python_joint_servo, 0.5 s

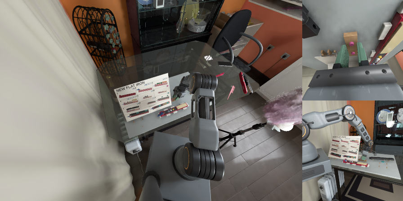R joints -3 68 74 16 50 -139, 565 68 43, -18 21 -96, -76 -64 1, 24. Torso joints 565. Base. Head 12 58. Camera 8 181 828, 52 11 -85, 21 -98 0
arm.servo_j([-0.054, 1.181, 1.290, 0.288, 0.869, -2.425])
arm.gripper.move(0.024)
torso.move(0.565)
base.move(0.000, 0.000, 0.000)
head.move(0.208, 1.013)

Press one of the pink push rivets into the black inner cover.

arm.servo_j([-0.054, 1.190, 1.285, 0.289, 0.865, -2.426])
arm.gripper.move(0.000)
